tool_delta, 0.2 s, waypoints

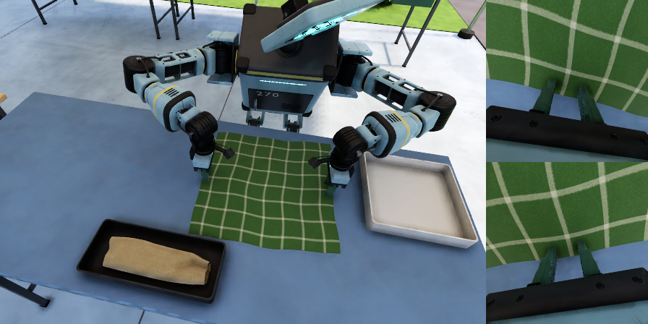R -101 736 574, 1 100 -1, -13 -1 -99, 34. L 307 736 525, -1 100 0, 12 0 99, 37. Base. Camera 750, 2 76 65, 100 -3 0

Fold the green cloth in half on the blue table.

R500500502501500500503 L500500502500500500497 B500500500
